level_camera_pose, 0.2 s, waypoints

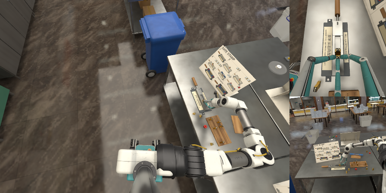R 558 1096 443, -8 93 37, 94 19 -28, 8, tips 0 -13 199, 13 9 199, -2 2 198. Base. Camera 1997, -1 91 42, 100 1 0
R640774361492593537594519472008t500500500i500500500m500500500 B500500500

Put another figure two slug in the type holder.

R640774361492593537594519472000t500505499i494494498m503498499
